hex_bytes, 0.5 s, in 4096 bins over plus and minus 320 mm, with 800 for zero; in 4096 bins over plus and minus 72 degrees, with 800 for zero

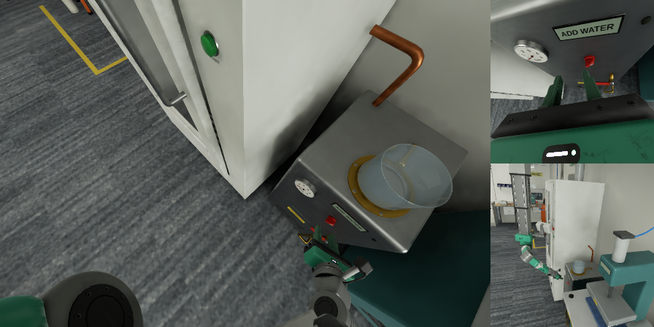R 245 551 -20, 33 66 67, 84 11 -53, 37. Base. Camera 1301, 0 93 36, 100 0 0

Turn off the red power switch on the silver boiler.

7DD8248547AC9C095DA99800800800
